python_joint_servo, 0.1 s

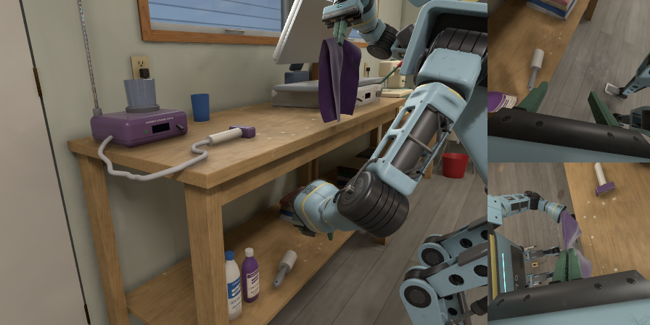R joints 131 16 -57 96 -68 94 0, 423 32 1119, -12 51 -85, 99 1 -13, 2. L joints 46 41 -51 94 -109 45 -57, 417 155 530, 13 -62 -77, -98 -20 -1, 78. Torso joints 326. Camera -20 1035 1064, 61 -74 -28, -78 -63 -4
right.servo_j([2.279, 0.287, -0.997, 1.667, -1.180, 1.635, 0.004])
right.gripper.move(0.002)
left.servo_j([0.806, 0.722, -0.882, 1.632, -1.897, 0.778, -0.988])
left.gripper.move(0.078)
torso.move(0.326)

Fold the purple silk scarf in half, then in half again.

right.servo_j([2.263, 0.306, -0.987, 1.774, -1.154, 1.607, 0.097])
right.gripper.move(0.003)
